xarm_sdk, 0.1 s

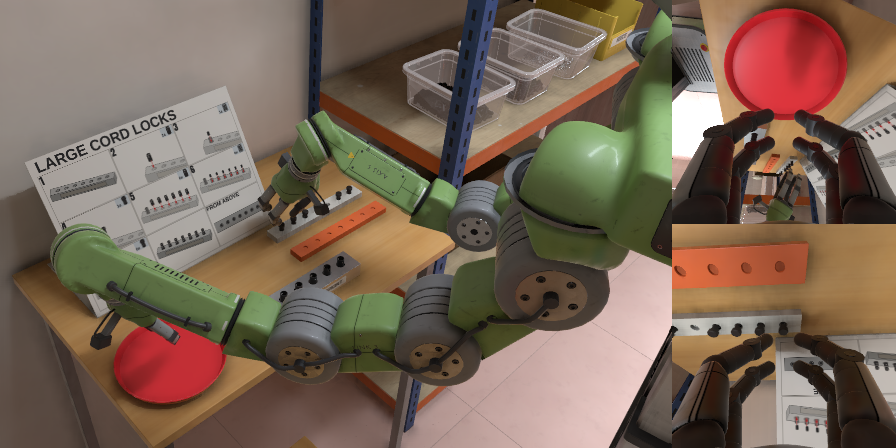R 672 -74 69, 43 -9 -90, 21 98 0, 22, tips 18 -19 146, 18 19 147, -18 18 147, -18 -19 146. L 607 303 104, 3 -45 -89, 100 7 0, 21, tips 18 19 146, 18 -19 146, -18 -18 146, -18 19 147. Base. Camera -24 780 943, 42 -64 -64, -81 -58 4
right.set_servo_cartesian([672.0, -74.3, 68.9, -179.8, 25.9, 168.1])
right.set_gripper_position(150)
right.move_thumb(18.5, -19.2, 146.2)
right.move_index(18.4, 19.1, 146.6)
right.move_middle(-18.4, 18.4, 146.6)
right.move_ring(-18.4, -18.9, 146.3)
left.set_servo_cartesian([606.8, 302.7, 104.5, 179.9, 27.0, 93.7])
left.set_gripper_position(144)
left.move_thumb(18.3, 18.5, 146.1)
left.move_index(18.4, -18.9, 146.2)
left.move_middle(-18.4, -18.4, 146.4)
left.move_ring(-18.4, 18.8, 146.6)
base.move(0.0, 0.0, 0.0)

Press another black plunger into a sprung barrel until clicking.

right.set_servo_cartesian([674.1, -77.0, 68.0, -179.7, 25.9, 158.7])
right.set_gripper_position(148)
right.move_thumb(18.5, -19.5, 146.0)
right.move_index(18.4, 19.3, 146.8)
right.move_middle(-18.4, 18.0, 146.1)
right.move_ring(-18.4, -18.9, 146.2)
left.set_gripper_position(145)
left.move_thumb(18.3, 19.1, 146.0)
left.move_index(18.4, -19.1, 146.3)
left.move_middle(-18.4, -18.2, 146.7)
left.move_ring(-18.4, 18.9, 146.6)
base.move(-0.1, -0.1, 0.0)
